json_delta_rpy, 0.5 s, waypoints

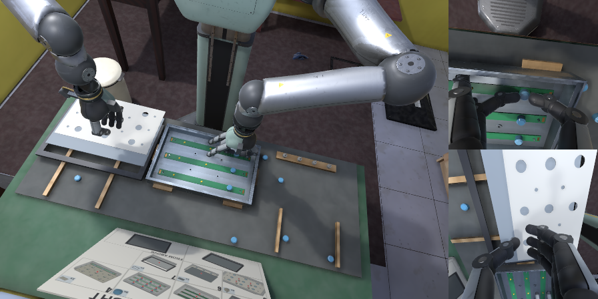R 450 -242 947, 1 0 -100, -100 0 -1, 10, tips 0 -15 145, 23 13 146, 0 13 146, -23 13 146. L 393 149 866, 0 0 -100, -3 100 0, 12, tips 0 17 129, 23 -92 138, 0 -12 131, -23 -87 141. Base. Camera 792 114 1608, -48 -1 -88, -21 97 11

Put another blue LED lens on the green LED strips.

{"right": {"position": {"x": 0.8, "y": 0.5, "z": 0.2}, "rotation": {"roll": 0.3, "pitch": 0.6, "yaw": 0.0}, "grip": 0.09, "thumb": {"thumb_x": 0.0, "thumb_y": -1.0, "thumb_z": 0.6}, "index": {"index_x": 0.0, "index_y": 0.5, "index_z": 0.1}, "middle": {"middle_x": 0.0, "middle_y": 0.6, "middle_z": 0.1}, "ring": {"ring_x": 0.0, "ring_y": 0.7, "ring_z": 0.1}}, "left": {"position": {"x": 0.0, "y": 0.0, "z": -2.0}, "rotation": {"roll": -0.1, "pitch": 0.2, "yaw": 0.0}, "grip": 0.23, "thumb": {"thumb_x": 0.0, "thumb_y": 7.6, "thumb_z": 0.0}, "index": {"index_x": 0.0, "index_y": -7.0, "index_z": -5.0}, "middle": {"middle_x": 0.0, "middle_y": -9.6, "middle_z": 0.0}, "ring": {"ring_x": 0.0, "ring_y": -10.0, "ring_z": -7.3}}, "base": {"forward": 0.0, "left": -0.1, "turn_left": 0.0}}
